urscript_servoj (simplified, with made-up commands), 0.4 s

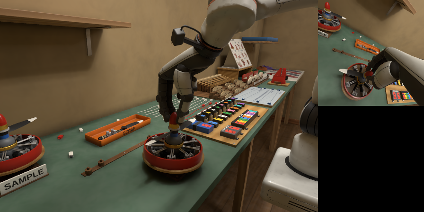R joints -64 1 102 -65 90 66, 396 381 144, 0 -1 -100, 94 -33 0, 14, tips 19 48 176, 35 83 178, 8 84 177, -14 61 80, -32 59 72. Torso joints 326. Base. Camera 111 821 334, 59 -76 -29, -79 -62 1
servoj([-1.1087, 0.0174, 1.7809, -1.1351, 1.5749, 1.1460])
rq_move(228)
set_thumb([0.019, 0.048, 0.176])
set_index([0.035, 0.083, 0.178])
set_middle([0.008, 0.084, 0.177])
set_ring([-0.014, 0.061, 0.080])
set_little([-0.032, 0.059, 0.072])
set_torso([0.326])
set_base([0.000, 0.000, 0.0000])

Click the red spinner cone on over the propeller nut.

servoj([-1.1069, 0.0162, 1.7790, -1.1307, 1.5751, 1.1413])
rq_move(251)
set_ring([-0.015, 0.061, 0.080])
set_little([-0.031, 0.059, 0.072])
